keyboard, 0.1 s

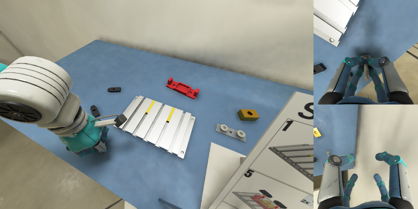R 413 -62 324, 15 86 48, 84 -37 40, 60, tips 0 -36 123, 37 0 123, 0 37 123, -37 0 123. L -165 323 108, -1 100 0, 83 0 -55, 2, tips 0 9 121, 8 0 120, 0 -7 121, -8 0 121. Base. Head -6 52. Camera 354, 0 79 61, 100 0 0

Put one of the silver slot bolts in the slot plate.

R> x1 L> r5 w1 x2
